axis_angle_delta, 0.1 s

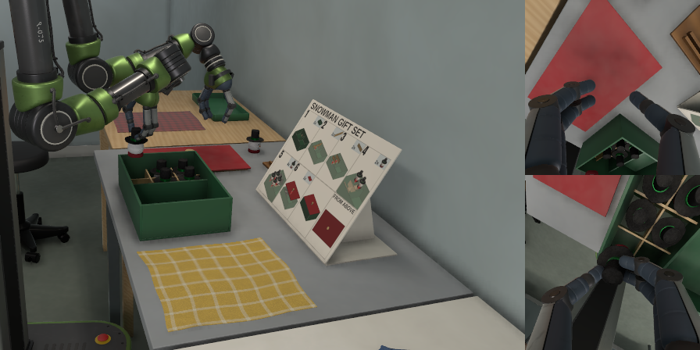R 258 98 171, -17 19 -97, 66 -71 -26, 20, tips 0 -19 145, 12 17 146, -12 19 147. L 486 322 153, -1 0 -100, 77 -64 0, 45, tips 0 31 145, 12 -30 146, -12 -30 147. Base. Camera 324 -1352 636, 18 91 -37, 98 -16 8

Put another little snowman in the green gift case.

right position: 0.0 0.2 -1.3; rotation: 0.04 -0.24 0.97 0.1; gripper: 0.4; thumb: 0.0 0.5 -0.1; index: 0.0 -0.3 -0.1; middle: 0.0 -0.6 -0.2
left position: 0.0 0.0 0.0; gripper: 4.5; thumb: 0.0 0.1 0.0; index: 0.0 0.0 0.0; middle: 0.0 0.0 0.0
base: 0.0 0.0 0.0
